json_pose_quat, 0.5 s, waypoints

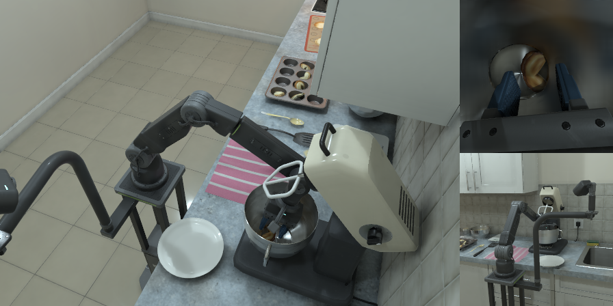R 471 -91 98, -23 -26 -94, -97 -3 25, 49. Camera 551 -638 996, -25 63 -73, 93 36 0
{"arm": {"position": [0.471, -0.091, 0.098], "rotation": [0.177, 0.718, -0.674, 0.005], "gripper": 0.049}}

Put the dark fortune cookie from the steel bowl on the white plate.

{"arm": {"position": [0.475, -0.087, 0.071], "rotation": [0.126, 0.697, -0.706, 0.009]}}
